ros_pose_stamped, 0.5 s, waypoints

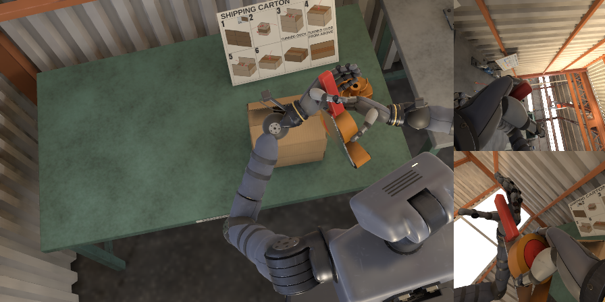R 426 -39 408, -31 95 1, 94 30 14, 96, tips 15 -8 123, 21 108 122, 3 108 125, -12 107 122, -28 105 101. L 458 -52 569, -42 -72 55, -80 58 16, 92, tips 15 11 123, 20 -96 125, 4 -97 125, -12 -100 122, -28 -98 106. Base. Camera -91 281 1674, 39 1 -92, -27 -95 -12
right_pose: {position: {x: 0.4256, y: -0.0388, z: 0.4082}, orientation: {x: -0.375, y: -0.598, z: -0.455, w: 0.543}}
right_gripper: {position: 0.0960}
right_thumb: {thumb_x: 0.0149, thumb_y: -0.0082, thumb_z: 0.1233}
right_index: {index_x: 0.0209, index_y: 0.1084, index_z: 0.1220}
right_middle: {middle_x: 0.0035, middle_y: 0.1078, middle_z: 0.1253}
right_ring: {ring_x: -0.0124, ring_y: 0.1066, ring_z: 0.1218}
right_little: {little_x: -0.0283, little_y: 0.1055, little_z: 0.1010}
left_pose: {position: {x: 0.4576, y: -0.0524, z: 0.5691}, orientation: {x: 0.275, y: -0.386, z: 0.364, w: 0.802}}
left_gripper: {position: 0.0923}
left_thumb: {thumb_x: 0.0151, thumb_y: 0.0106, thumb_z: 0.1235}
left_index: {index_x: 0.0205, index_y: -0.0960, index_z: 0.1253}
left_middle: {middle_x: 0.0040, middle_y: -0.0973, middle_z: 0.1251}
left_ring: {ring_x: -0.0123, ring_y: -0.1000, ring_z: 0.1218}
left_little: {little_x: -0.0277, little_y: -0.0981, little_z: 0.1056}
base: {forward: 0.0000, left: 0.0000, turn_left: 0.000}

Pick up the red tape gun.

right_pose: {position: {x: 0.4252, y: -0.0388, z: 0.4089}, orientation: {x: -0.374, y: -0.598, z: -0.456, w: 0.543}}
right_gripper: {position: 0.0862}
right_thumb: {thumb_x: 0.0118, thumb_y: 0.0166, thumb_z: 0.1243}
right_index: {index_x: 0.0190, index_y: 0.0849, index_z: 0.1270}
right_middle: {middle_x: 0.0041, middle_y: 0.0873, middle_z: 0.1267}
right_ring: {ring_x: -0.0091, ring_y: 0.0940, ring_z: 0.1248}
right_little: {little_x: -0.0282, little_y: 0.1055, little_z: 0.1010}
left_pose: {position: {x: 0.4574, y: -0.0525, z: 0.5691}, orientation: {x: 0.275, y: -0.386, z: 0.364, w: 0.802}}
left_gripper: {position: 0.0242}
left_thumb: {thumb_x: 0.0209, thumb_y: -0.0396, thumb_z: 0.1220}
left_index: {index_x: 0.0237, index_y: -0.0710, index_z: 0.1255}
left_middle: {middle_x: 0.0033, middle_y: -0.0729, middle_z: 0.1228}
left_ring: {ring_x: -0.0149, ring_y: -0.0747, ring_z: 0.1218}
left_little: {little_x: -0.0318, little_y: -0.0780, little_z: 0.1118}
